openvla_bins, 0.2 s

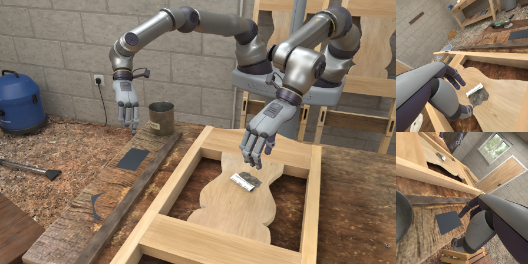R -228 -17 1060, -13 93 34, 35 37 -86, 29, tips 16 16 136, 26 86 138, 6 36 98, -11 30 88. L 158 58 833, 0 85 52, 78 -33 54, 52, tips 17 -17 137, 26 -85 138, 5 -86 137, -15 -86 134. Camera 1335, 1 -86 -51

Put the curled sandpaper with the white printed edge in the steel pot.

129 135 133 133 127 136 70 128 128 128 128 128 128 128 128 128 128 128 128 123 138 134 128 129 128 125 128 128 128 128 128 128 128 128 128 128 128 128
